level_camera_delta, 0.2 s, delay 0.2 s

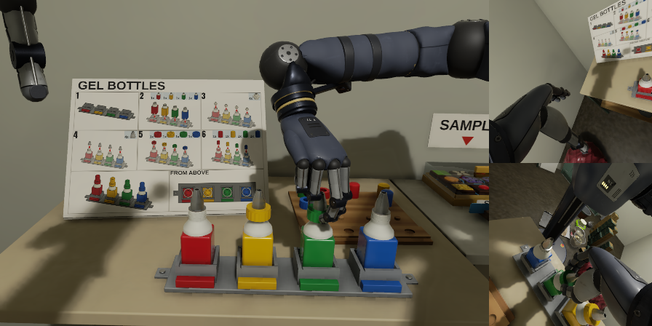R 116 232 506, 0 100 0, 40 0 -91, 27, tips 16 26 124, 23 67 125, 6 68 125, -10 40 63, -21 39 57. L -179 28 285, 0 100 0, 75 0 -66, 96, tips 15 12 123, 21 -106 124, 4 -106 125, -13 -107 122, -28 -104 102. Base. Camera 351, 1 31 95, 100 -2 0

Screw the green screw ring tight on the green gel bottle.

R500500499500567500485t503538484i497480493m499480492r500500495l500500497 L500500500 B500500500
